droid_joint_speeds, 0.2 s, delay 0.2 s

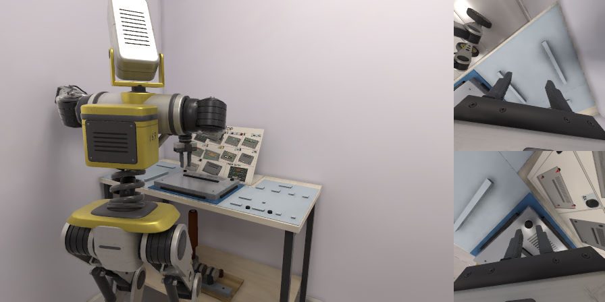R joints 73 -4 -73 43 65 -90 5, 552 9 70, 0 0 -100, 65 -76 0, 28. L joints 101 45 -112 83 -80 77 -31, 509 272 133, -1 -1 -100, 91 40 -1, 70. Torso joints 366. Base. Camera -740 -379 427, 97 13 -20, 14 -99 3

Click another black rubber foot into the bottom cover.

[-0.28, 0.91, 0.12, 1.42, 0.07, -0.25, 0.35, 0.75, 0.00, 0.00, 0.00, 0.00, 0.00, 0.00, 0.00, 0.37, 0.000, 0.000, 0.000, 0.00]
